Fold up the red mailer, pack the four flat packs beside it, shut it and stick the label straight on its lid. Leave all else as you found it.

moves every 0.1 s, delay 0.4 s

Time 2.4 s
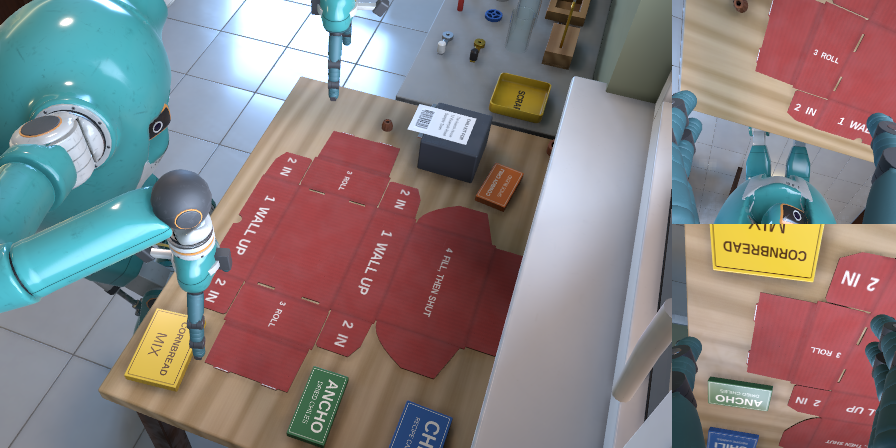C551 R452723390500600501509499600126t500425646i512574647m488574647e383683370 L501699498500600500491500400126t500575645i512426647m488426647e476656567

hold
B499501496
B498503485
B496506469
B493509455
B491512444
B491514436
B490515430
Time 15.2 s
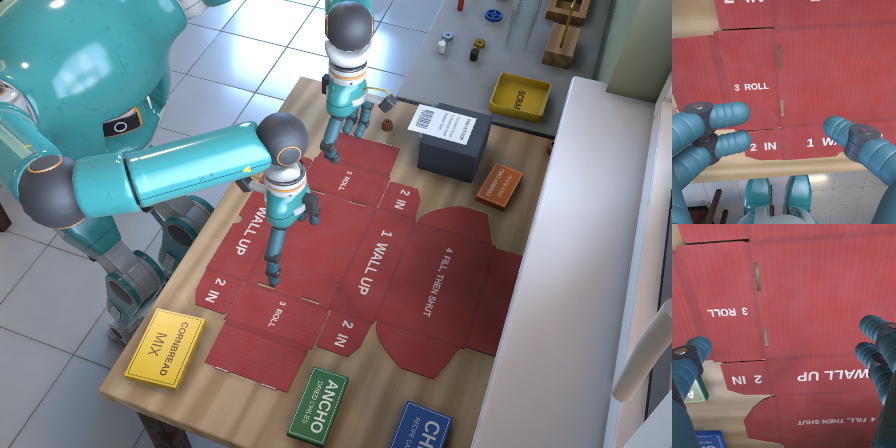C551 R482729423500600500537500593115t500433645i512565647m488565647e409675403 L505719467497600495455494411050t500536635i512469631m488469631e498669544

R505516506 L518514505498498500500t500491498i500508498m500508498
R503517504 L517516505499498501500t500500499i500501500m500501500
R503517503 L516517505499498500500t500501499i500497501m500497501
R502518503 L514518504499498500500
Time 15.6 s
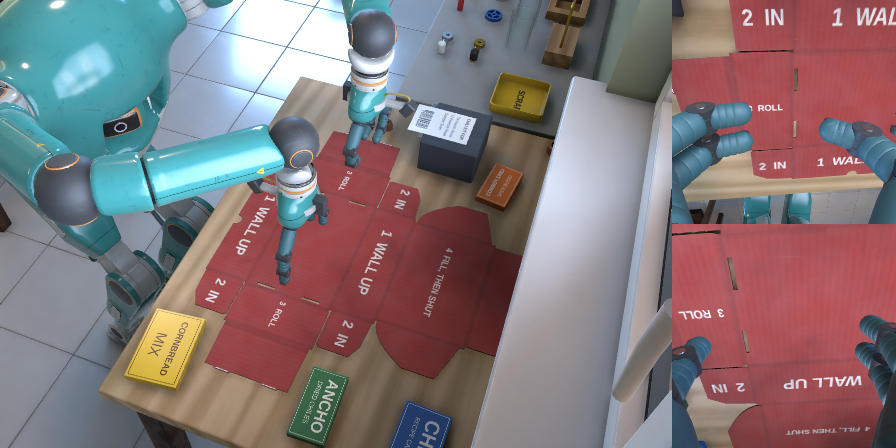C551 R485734427500600500537500593115t500433645i512565647m488565647e413677405 L514725470497600494458493410046t500533632i512470630m488470630e500673547

R501517502 L512520503499498500500
R500515500 L510521502499498500500i500499500m500499500
R500511500 L507522501
R500506500 L505523500
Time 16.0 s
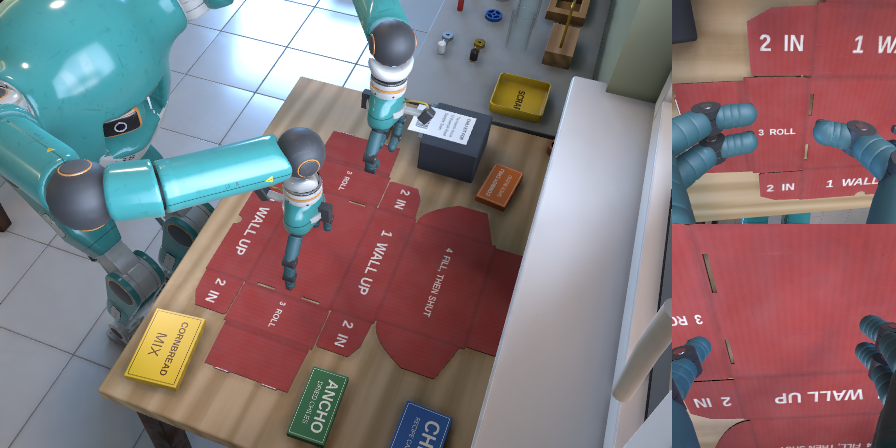C551 R487742429500600501537500593115t500433645i512565647m488565647e415681406 L521732472497600492461491408040t500530630i512473630m488473630e502677548

R500502500 L503522499
L501519499
L500515499
L500509500
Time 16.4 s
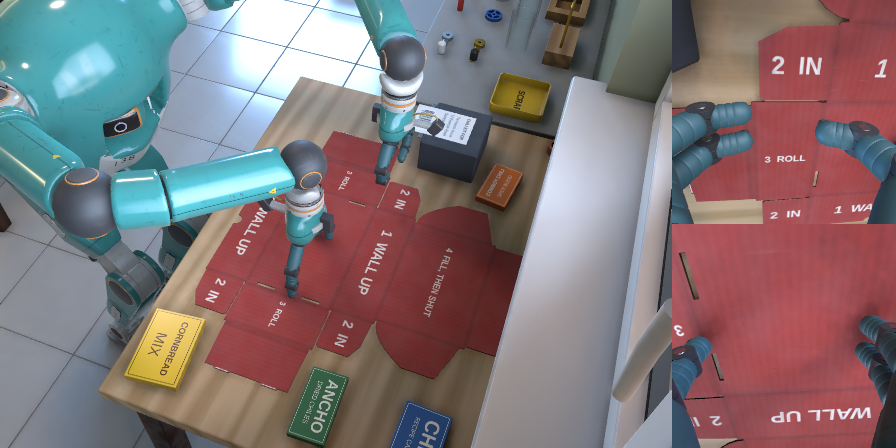C551 R487748430500600501537499593115t500433645i512565647m488565647e416684405 L526741473496599491463490408044t500531630i512470631m488470631e503681549

hold
hold
hold
R500502500
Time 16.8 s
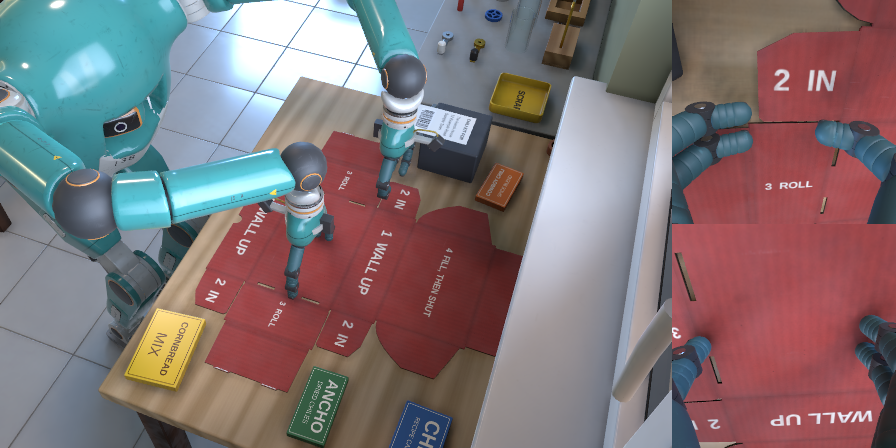C551 R487749430500600501537499593115t500433645i512565647m488565647e416685405 L527750473497599491463490408044t500531630i512470631m488470631e504685549

R500505500
R500506500
R500507500i500501500
R500507500500500501500m500501500
hold
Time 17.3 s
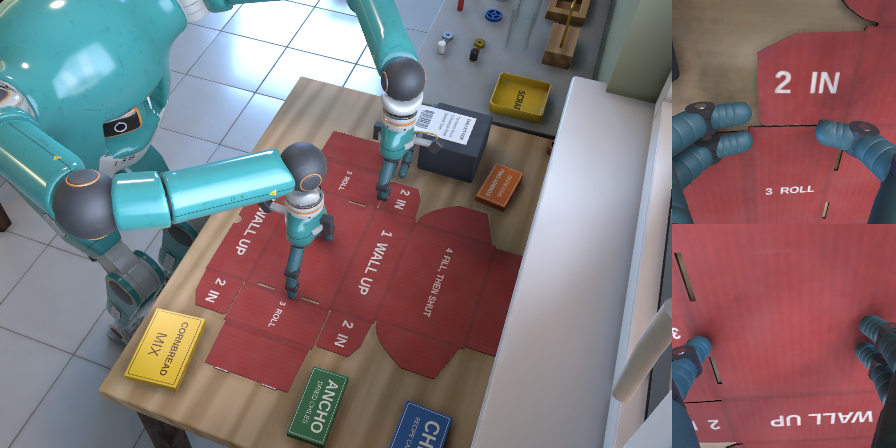C551 R487749430500600501537499593116t500433645i512565647m488565647e416685405 L527750473497599491463490408044t500531630i512470631m488470631e504686549

hold
R499507500t500501501
R497507500
R495507500i500502500
R493507500
R492507501t500502501 L500500499
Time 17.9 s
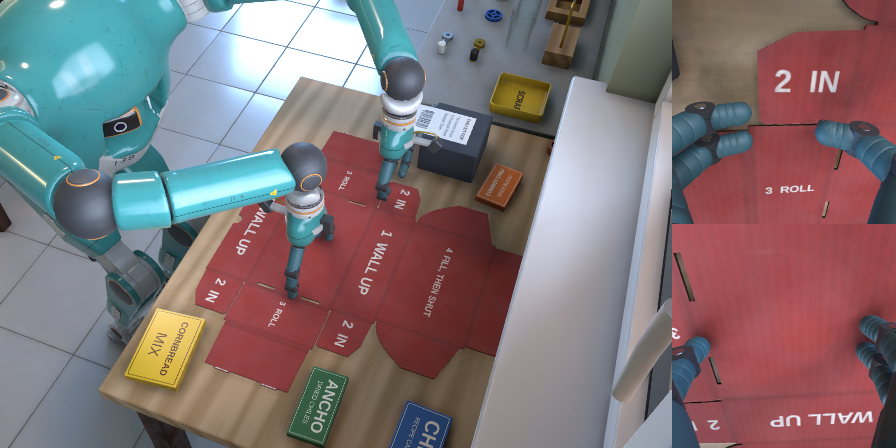C551 R487749430500600501537499593116t500432645i512565647m488566647e416685406 L526750473497599490463490408044t500531630i512470631m488470631e504686549

R491506501i500499500m500499500
R492507501m500498500
R494507500t500503501i500498500
Ri500497501
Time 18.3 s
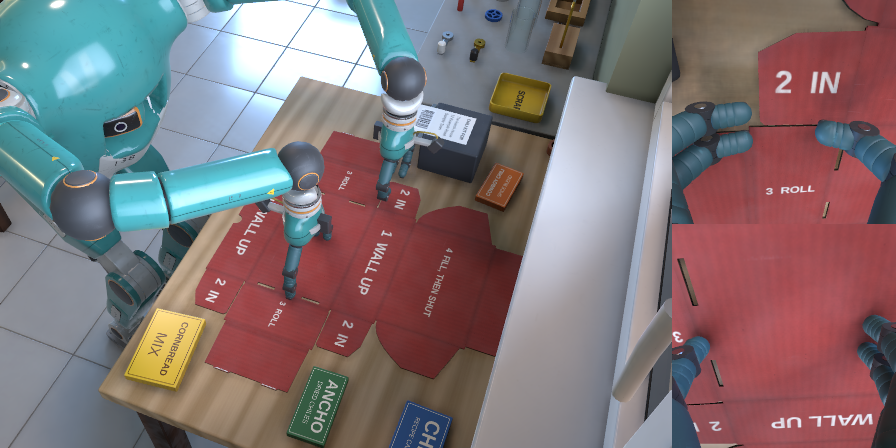C551 R486749430500600500537500593119t500432645i512568646m488567646e415685405 L527750473497599490463490408044t500531630i512470631m488470631e504686549

Rt500504501m500498501
Ri500496501m500497501
Rt500504501
Ri500495501
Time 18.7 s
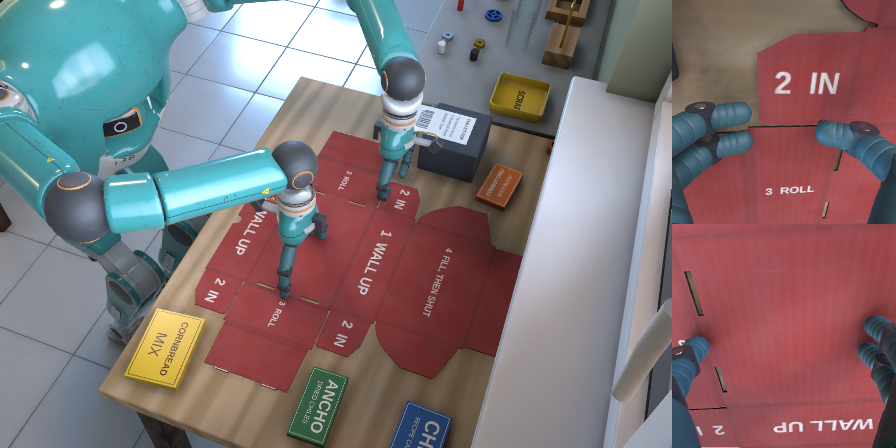C551 R484749430500600500537500593119t500432645i512569646m488567646e414684404 L527750473497599490463490408044t500531630i512470631m488470631e504686549

Rt500505501i500495501m500496501
R498510500i500495501
R498512500i500495501
R498514500m500496501
R498516499t500506501i500495501
Rt500507502i500495502
R498517499m500496502
R499517499t500508502i500494502
Ri500494502
Rt500509502i500494502
Rt500509503 L502501499500500501500
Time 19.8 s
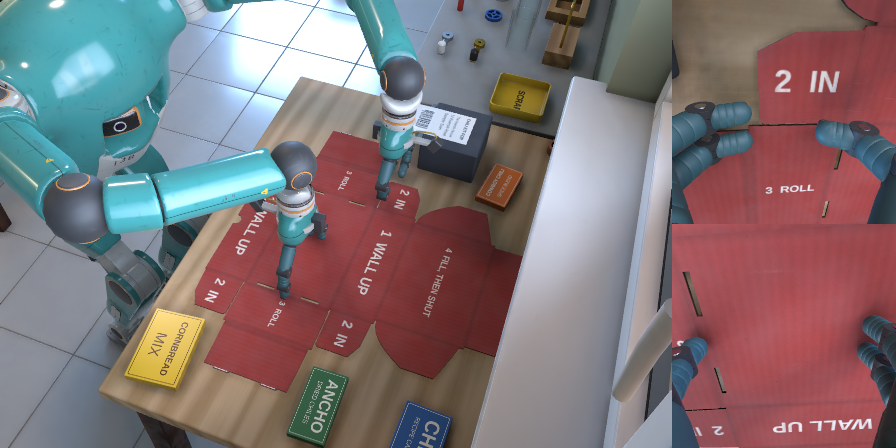C551 R484749430501600500537500593119t500431644i512567646m488567646e414685403 L526750473497599490463490408044t500531630i512470631m488470631e504686549

Rt500510503
Ri500493502m500495501
hold
Rt500511503
Rt500511504 L502501499500498500500
Rt500512504 L508502498500487500500
L515503498500477500500e499498497
Rt500513503 L515504498500477500500e499497495
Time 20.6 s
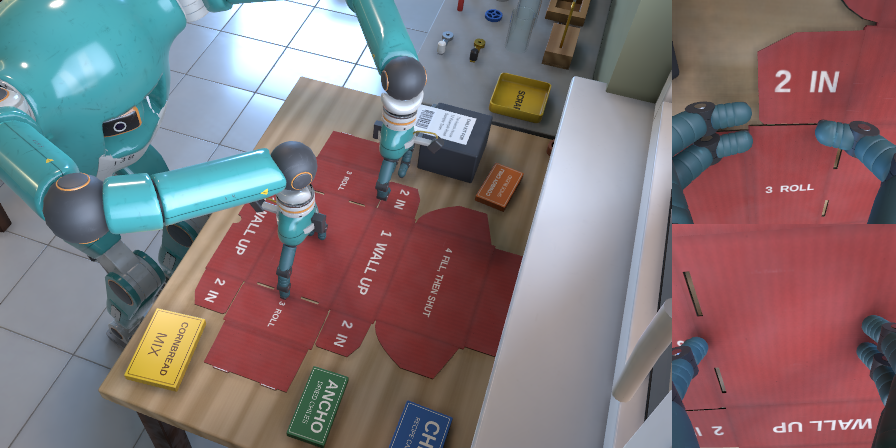C551 R484749430501600500537499593119t500431645i512567646m488566646e414685403 L526750473496599490463490408044t500531630i512470631m488470631e504686548

Ri500492503m500495502 L511503498500482500500
L506502499500491500500
Rt500514503 L503501499500497500500
hold
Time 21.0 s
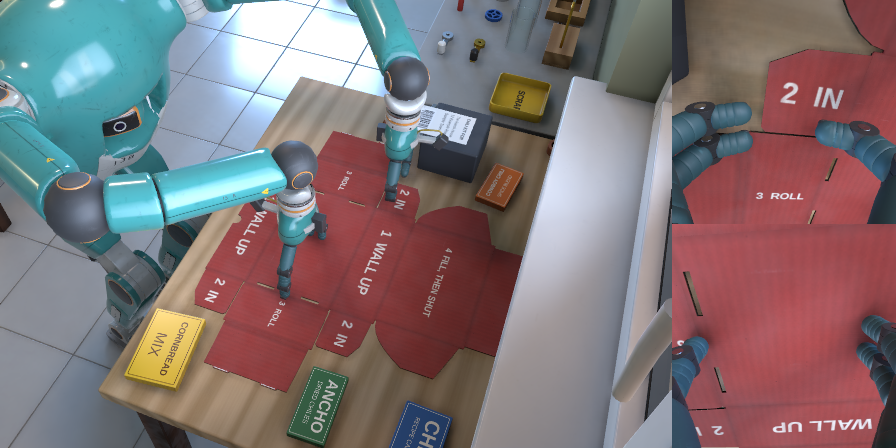C551 R484749431500600500537500593119t500431645i512567646m488566646e414685404 L529751473498599490480490403044t500531630i512470631m488470631e504686548

hold
Ri500491502m500494501
Rt500514502
Rt500515502 L503502499
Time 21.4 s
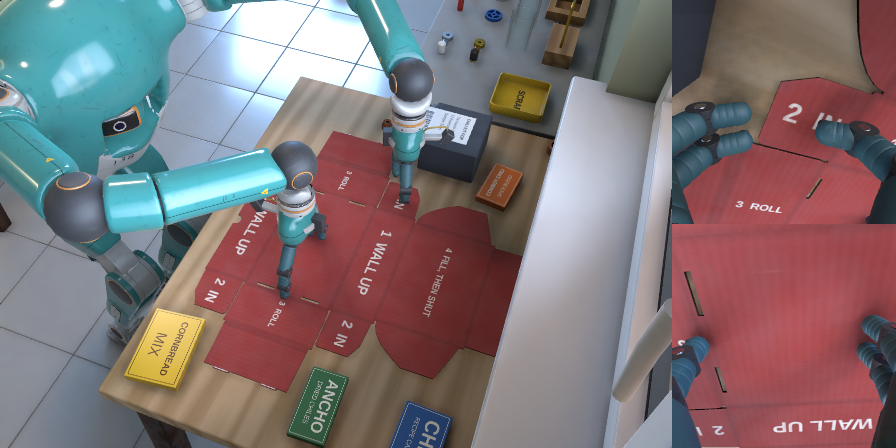C551 R484749430500600500537500593118t500431645i512567647m488567647e414685404 L532751472500599489497489401044t500531630i512470631m488470631e504685547

Rt500515503
Ri500490502
Rt500516504
Ri500490503m500493502
R499517499 L501502499
Rt500517503i500489503 L501504498
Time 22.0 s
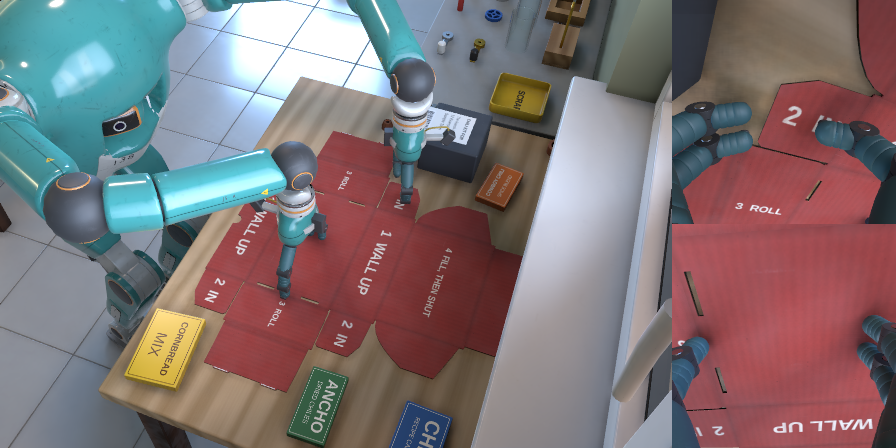C551 R484749430500600500537500593119t500431645i512567646m488567646e414685403 L532751472500599489497489401044t500531630i512470631m488470631e504685547

L501505499
Rt500517503 L502506499
Ri500488503 L502506499
L501506499
Rt500518503m500492502 L501506499
Ri500487503 L501501499
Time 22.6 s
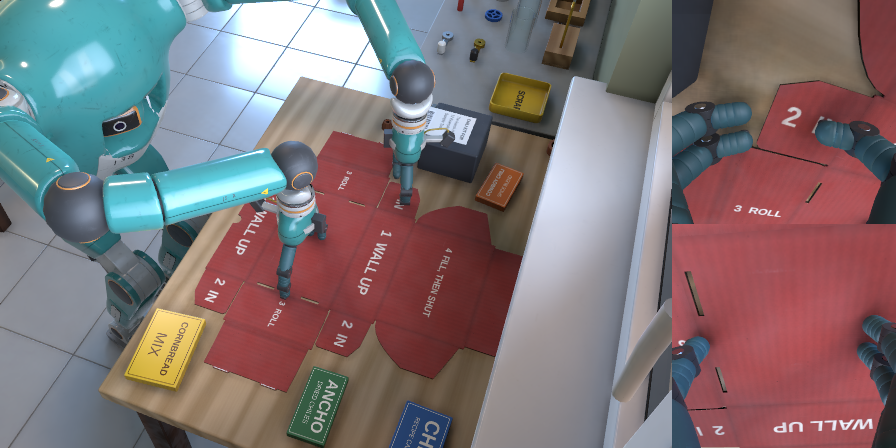C551 R484749430500600500537500593118t500432645i512567646m488567646e414685404 L532752472500599489497489401044t500531630i512470631m488470631e504686547

hold
hold
Ri500486503
Rt500519503
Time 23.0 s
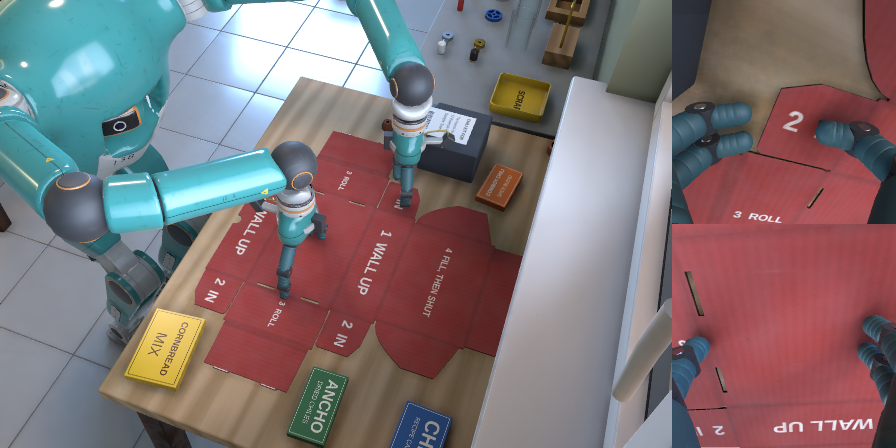C551 R484749430500600500537500593118t500432645i512567646m488567646e414685403 L533753472500599489497489401043t500531630i512470630m488470630e504686546

Rm500491502
hold
Ri500485503 L500501497
L500501495
Rt500519503i500485503 L500501495
L500501495
Ri500484503 L500501495
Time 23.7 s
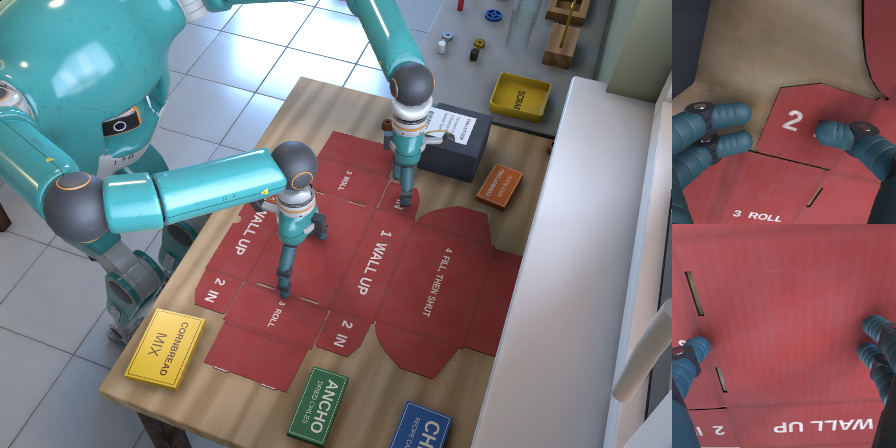C551 R484749430500600500537500593118t500432645i512567646m488567646e414685404 L532753472500599489497489401044t500531630i512470631m488470631e504686546

Rt500519503 L499501495
Rm500491502 L499501495
L502502500
L502502501m500504499
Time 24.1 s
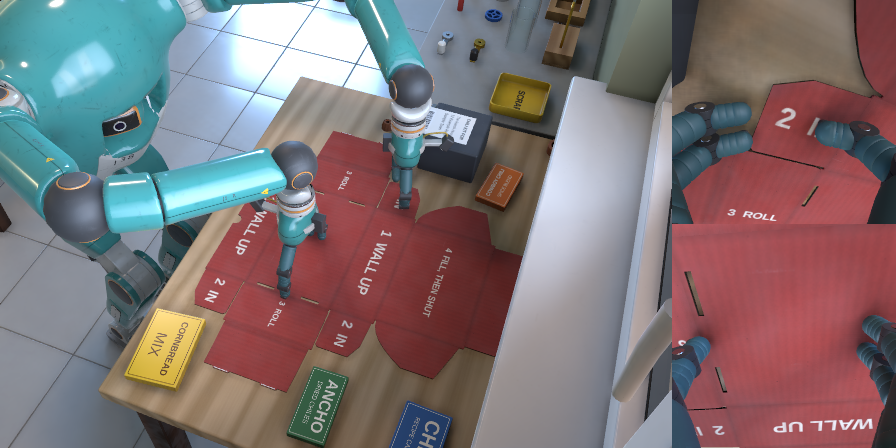C551 R484749430500600500537500593117t500432645i512567646m488566646e414684404 L532753471500599489497489401044t500531630i512470631m488470631e504686545

Lm500504499
Ri500484503
L501501498
Lm500503499
